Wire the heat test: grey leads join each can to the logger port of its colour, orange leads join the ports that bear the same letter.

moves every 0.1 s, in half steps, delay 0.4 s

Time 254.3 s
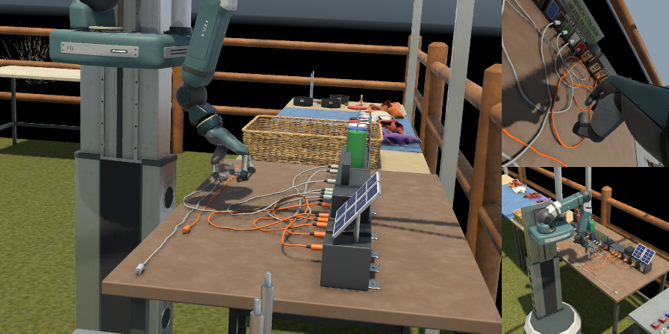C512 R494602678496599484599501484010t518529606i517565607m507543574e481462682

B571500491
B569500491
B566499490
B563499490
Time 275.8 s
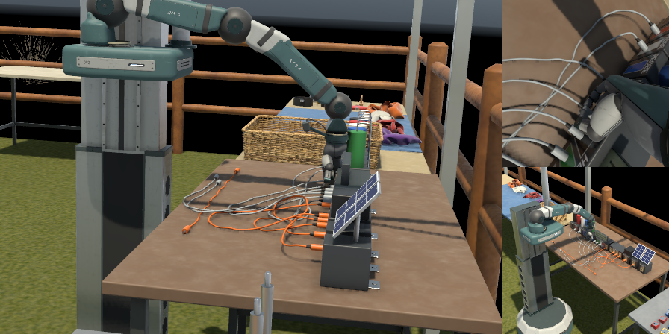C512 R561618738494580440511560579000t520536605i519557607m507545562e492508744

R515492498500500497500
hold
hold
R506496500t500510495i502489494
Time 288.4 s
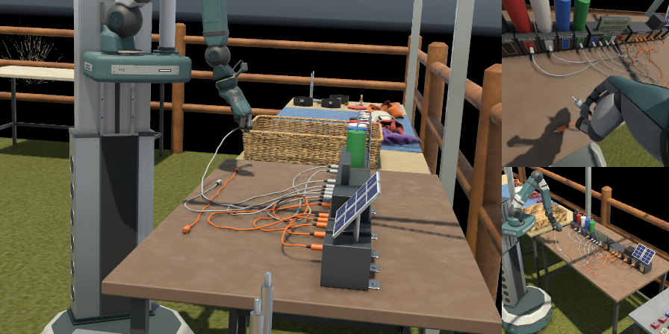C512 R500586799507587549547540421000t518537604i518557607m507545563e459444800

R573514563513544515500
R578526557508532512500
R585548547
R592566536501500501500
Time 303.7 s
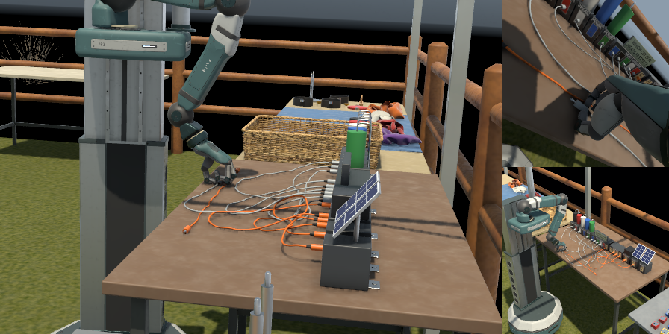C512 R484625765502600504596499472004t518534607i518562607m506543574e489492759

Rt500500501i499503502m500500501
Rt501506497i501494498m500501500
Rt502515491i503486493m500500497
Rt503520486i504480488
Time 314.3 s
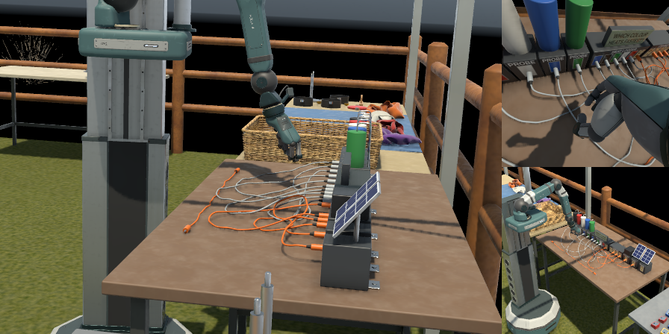C512 R533602772503589546558536426011t518529607i517565608m506544574e485462772

R442500498470452494500
R439500498467454494500
R436500498467454494500
R433500498466456496500
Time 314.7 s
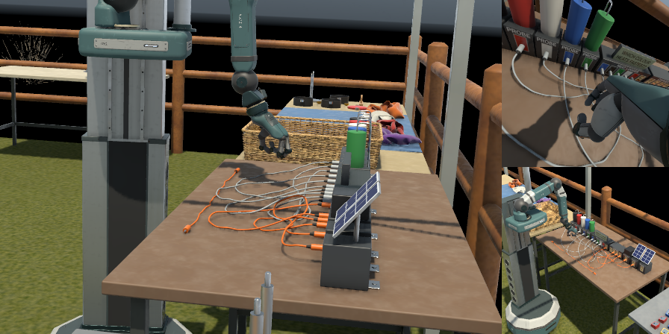C512 R521602770495596526583518448011t518529607i517565608m506544574e484459771

R439502498473466497500
R453502497482478499500
R474500498490490499500
hold
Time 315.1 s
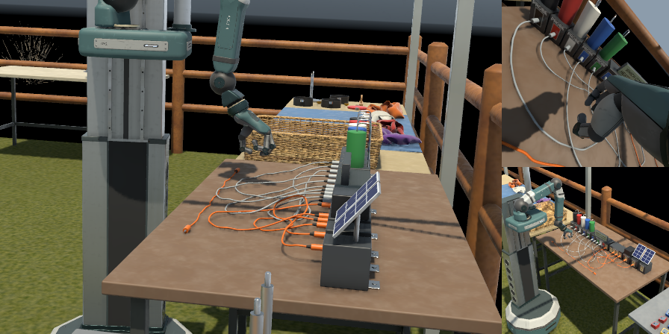C512 R508602768496600500597504478011t518529607i517565608m506544574e484460770

R500500500500500500500
R500500500
hold
B505500499
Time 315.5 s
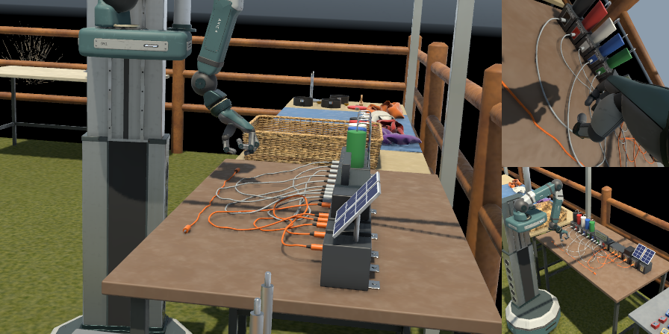C512 R498602767499599484600500496011t518529607i517565608m506544574e485462769

B513500498
B522500496
B530500495
B539500493
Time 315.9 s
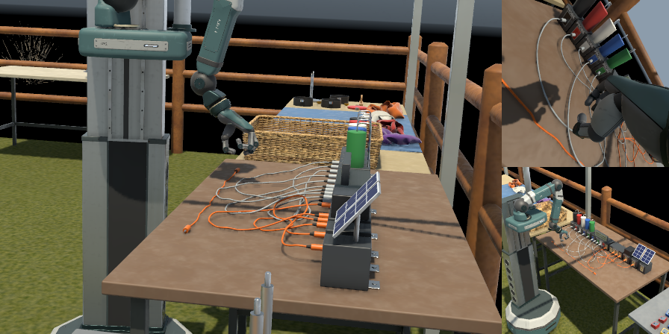C512 R498602767499599484600500496011t518529607i517565608m506544574e485462769

B546500492
B552499491
B558499490
B563499491
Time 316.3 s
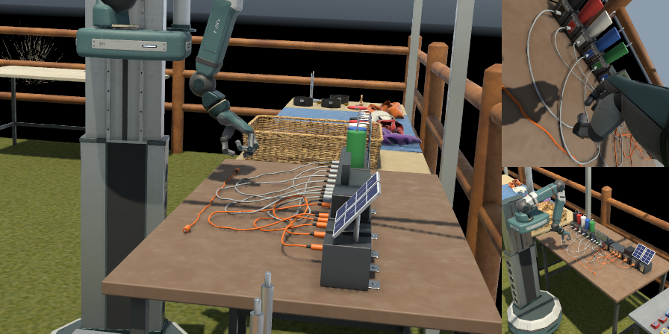C512 R498602758499599484600500495011t518529607i517565608m506544574e484462760

B566499491
B568499489
B569499489
B569499490
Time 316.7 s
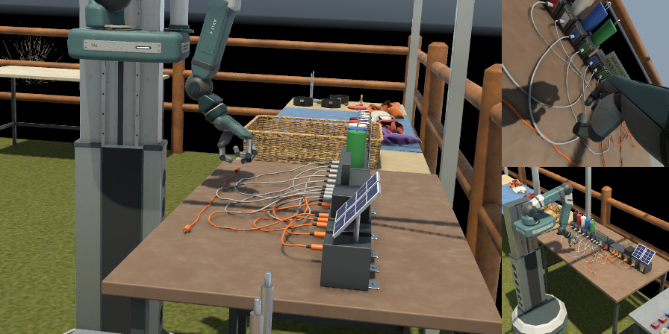C512 R497602733498599484600500492011t518529607i517565608m506544574e483462735

B568499490
B565500490
B561500490
B557499490
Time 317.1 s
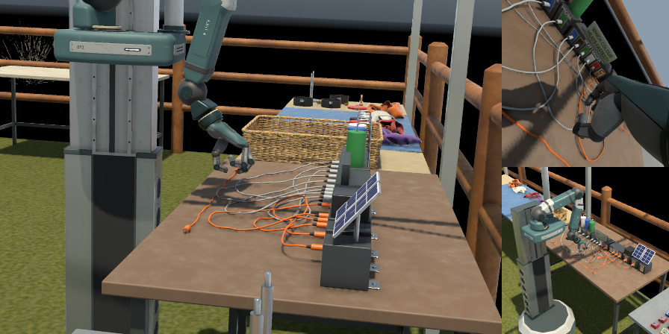C512 R494602700498599485599500489011t518529607i517565608m506544574e481462703

B551499490
B544500494
B537500496
B528500495
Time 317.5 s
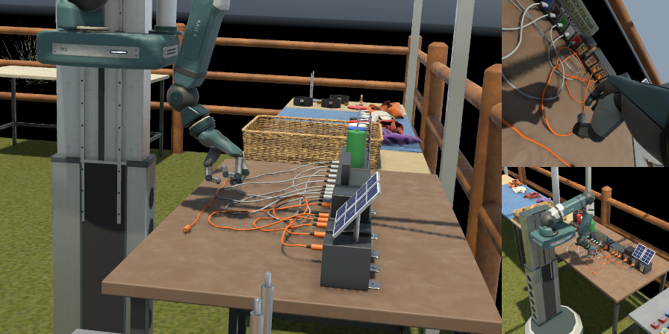C512 R491602669498599485599500486011t518529607i517565608m506544574e478462672

B520500496
B511500498
hold
hold
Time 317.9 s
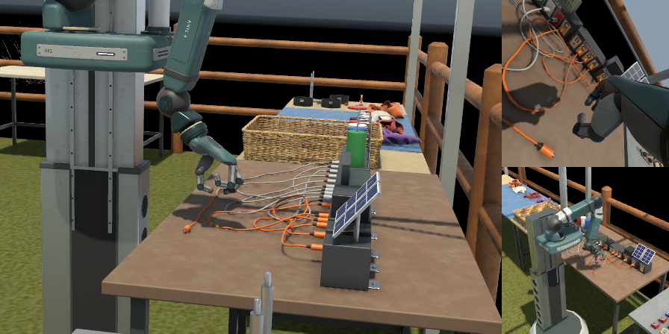C512 R488602647497599485599500484011t518529607i517565608m506544574e475462650

R494514503 B500500500
R486530503
R468544508
R452552516
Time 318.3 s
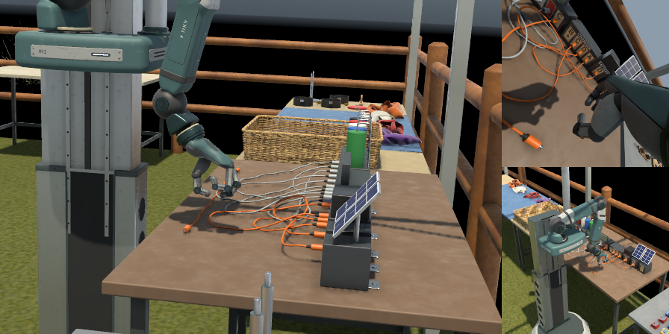C512 R487602640497599485599500483011t518529607i517565608m506544574e474462644

R447554519
R448552517499500501500
R461538513
R475522509
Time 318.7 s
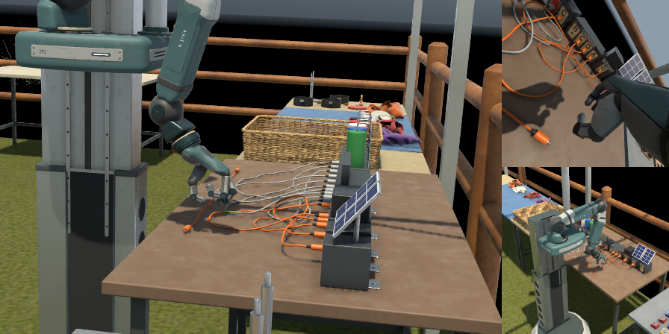C512 R483608642497599485599500483011t518529607i517565608m506544574e476469643

R486510506
R492504503
hold
hold
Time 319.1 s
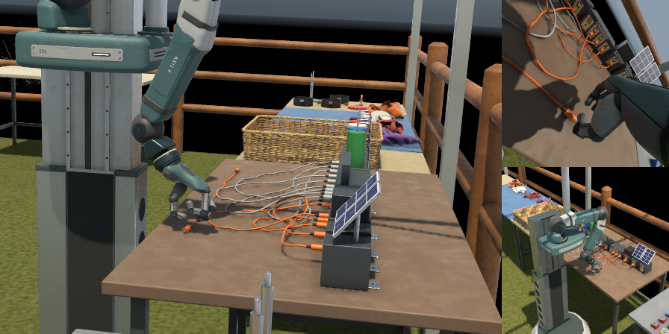C512 R473618645496599484599501483011t518529607i517565608m506544574e478484642

hold
R500502503501500499500
R500506506
R500510508503502497500
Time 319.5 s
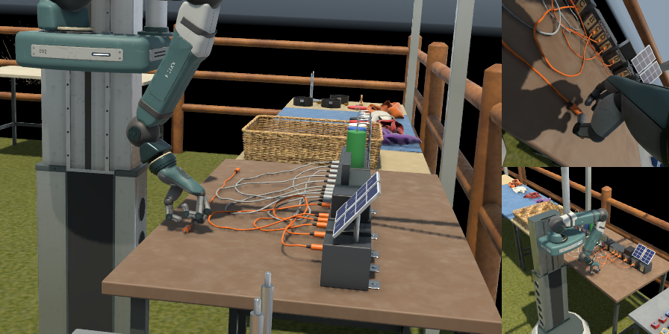C512 R471620646496599484599501483011t518529607i517565608m506544574e478486642

R500512511
R502514513503500500500
R502516510501498501500
R502514507500498500500
R502512504
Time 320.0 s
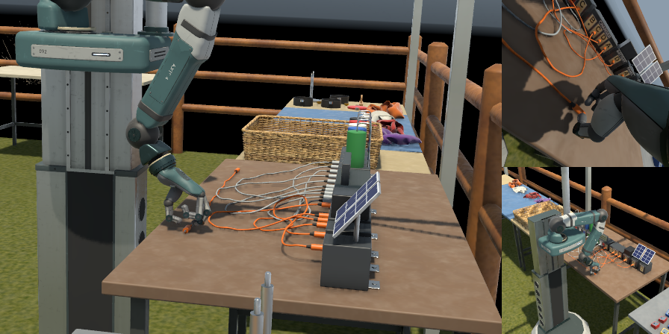C512 R471621647497599485598500482011t518529607i517565608m506544574e478488643

hold
R499502501
hold
hold
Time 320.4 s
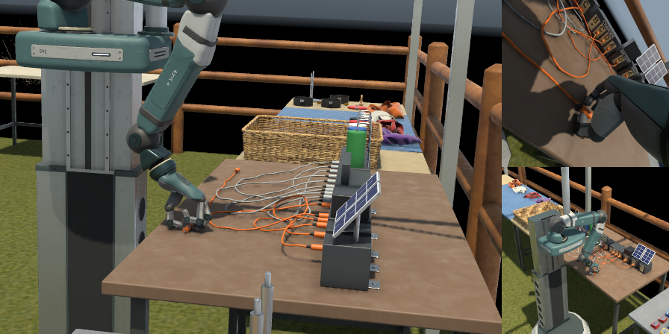C512 R471624649498599486599500483011t518529607i517565608m506544574e479491645

Rt500505499i501495500
hold
R500502500t500504500
Rt500502500i500496500
Ri500496501
R497502500t500497500i500498501
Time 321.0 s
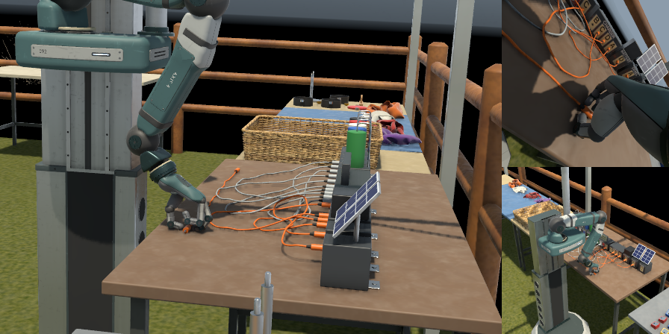C512 R472625649498599486599500483009t518530607i518564608m506544574e479492645

Rt501506496i501494496m500500499
Rt502516491i503486491m500500497
Rt503523486i504481486
Rt503520488i504482488m500500497
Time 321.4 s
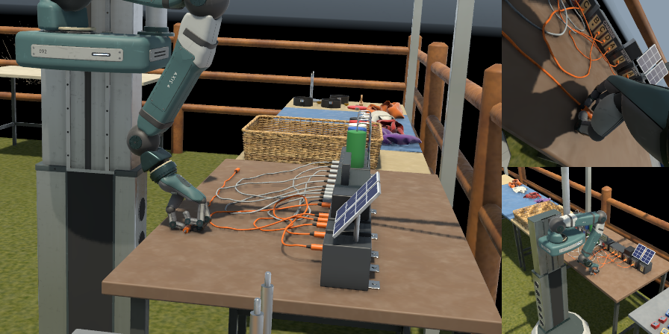C512 R472625649498599486599500483003t518533607i518559607m506544574e479492645

Rt502520489i504480487m500500497
Rm500500497
Rm500500497
Rt503520488m500500497
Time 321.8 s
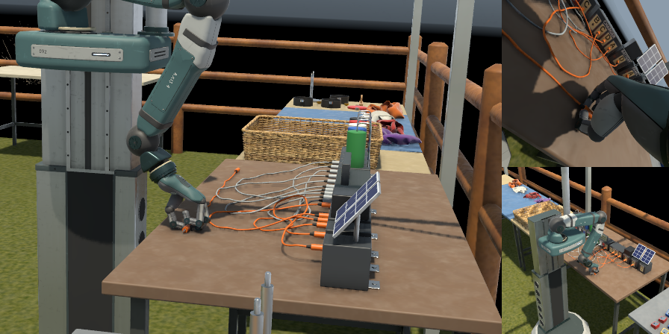C512 R472625649498599486599500483000t518536604i519557606m506544572e479492645

hold
Ri504480485m500500497
R500500500
R500496500
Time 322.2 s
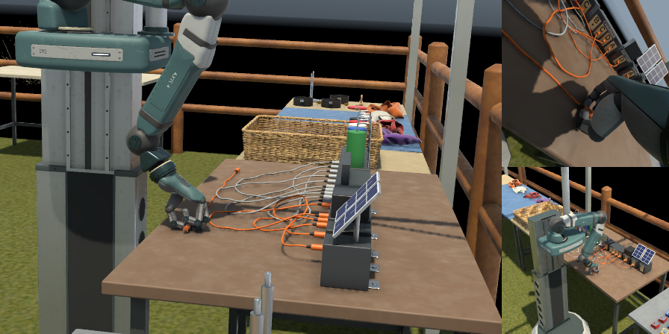C512 R471625650498599486599500483000t517537605i519557607m506544568e479492645

R501482499i504479485m500501498
R503466500
R513456504496490504500t503518489i504480486
R529450513492474514500t502514492i503484489m500501499
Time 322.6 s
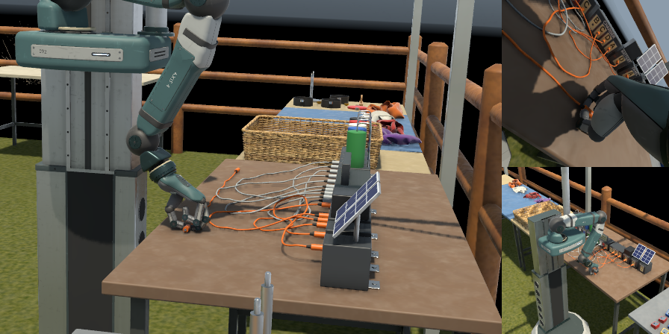C512 R471625650498599487599500483000t517537605i519557607m507544564e479492645

R539454523488460522500t502510495i502487492m500501498
R541464530487454523500t502507497i502490494m500501499
R539474531487452526500
R542480531487450526500m500500501
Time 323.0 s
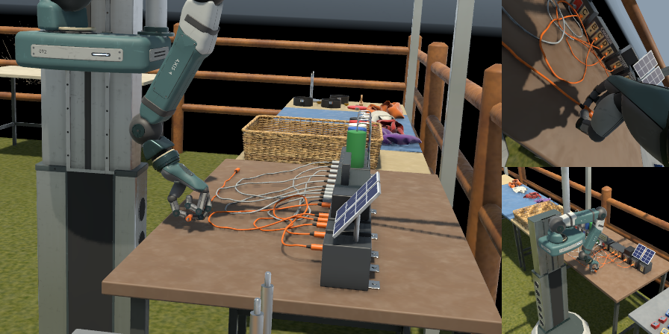C512 R473617650496599484599502489000t517537605i519557607m506545562e479485646

R545482531488450524500t502511495i501488492m500499501
R545484531488450524500t502512494i502487491
R544486530488448524500t502515493i502485490
R542486531489448523500
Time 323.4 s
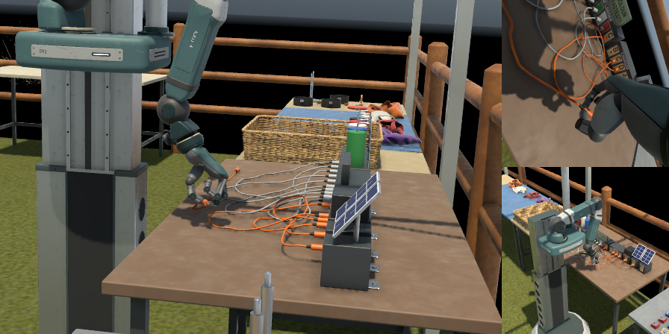C512 R482610655486595471595521522001t518535605i520557607m506546561e479468656

R542486531489448523500t502515492i504484489
R544486530492448523500t502516491i504483488
R548488531492450523500t502517490i504482487
R551490531494450524500t503519489i505480485
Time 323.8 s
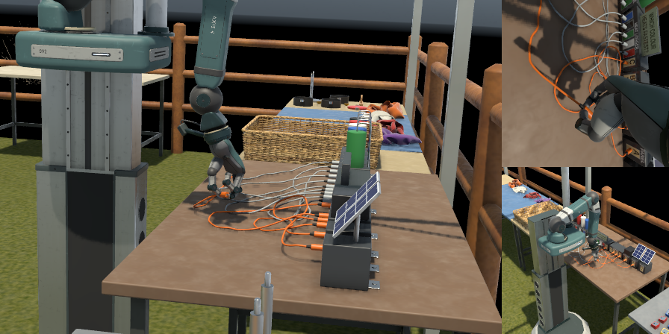C512 R491606661484588456574540553000t518536605i519557607m506545562e478460665

R553496528495452523500t503520488i505480484
R550500522496460519500
R559510519498472511500
R574522517500484506500
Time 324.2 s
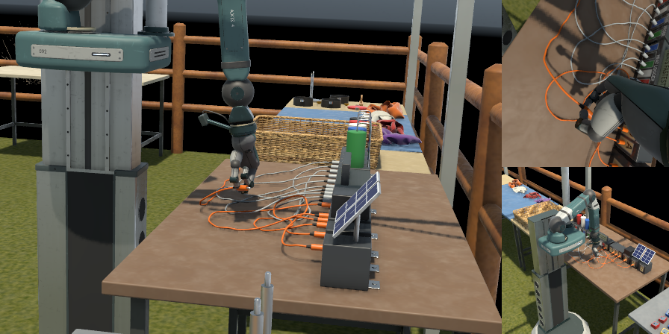C512 R502603667489583445541555573000t518536605i519557607m506545562e478458673

R591536517500492503500
R605548510
R605550505
R593542500
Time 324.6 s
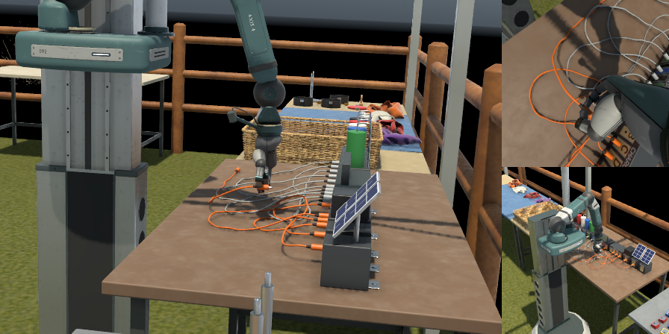C512 R515604672494580440513560579000t518536605i519557607m506545562e480463677

R571528497500502497500
R547514497t503522486i505479485
R527506498
R514504497
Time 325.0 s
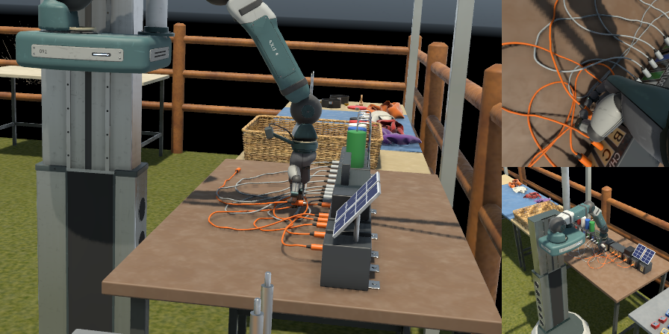C512 R537614674494580440510560579000t518536605i519557607m506545562e484484679

R507502498500500497500
Rt502521487i504479486
Rt502517490i504483489
Rt501514493i503486492m500501498
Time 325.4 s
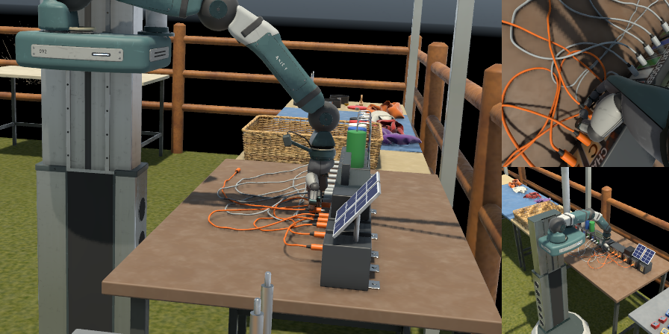C512 R545617674494580440511560579000t518536605i519557607m506545562e483498678

Rt501510495i502489494m500501499
hold
R504498498t501511495m500500501
R510498498500496494500
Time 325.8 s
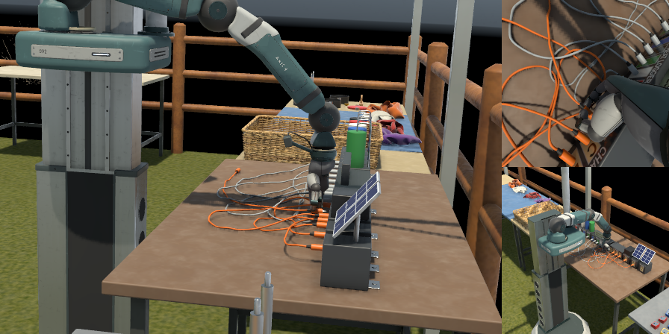C512 R546617674495580440512560579000t518536605i518557608m506545562e483499678

R514498497
R514498497500498497500
R513500498
R513502498t502514493i502486492m500499501
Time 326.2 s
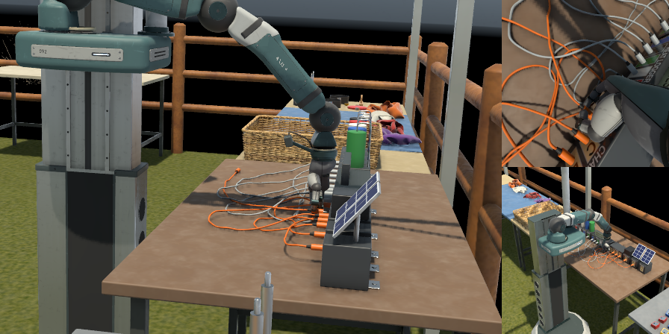C512 R547617673496580440512560579001t518536606i519557608m506546561e483499678

R510500498t502516491i503484490
R508498500t502518489i503482488
Rt502520487i504480486
Rt503522486i505479484
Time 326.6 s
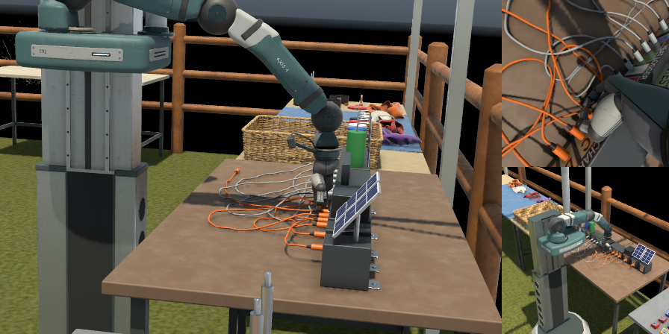C512 R550617673499580440511559580001t518536606i519557608m506546562e483500678

Rt503523485i505478483
R507498498
R511496497
R514496497500500497500
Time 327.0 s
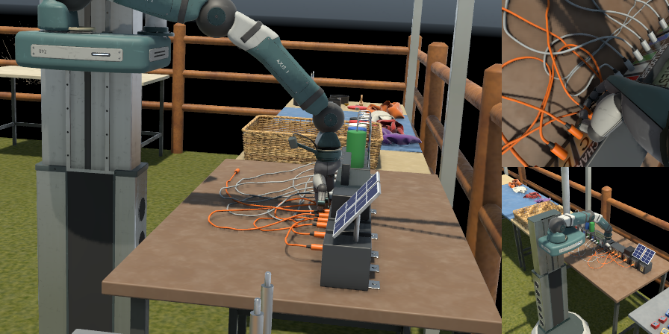C512 R550617673499580440511559580000t518536606i519557608m506545563e483502678

R515496498501496493500
R517494497500492489500
R517492497499488483500
R518490498499486477500
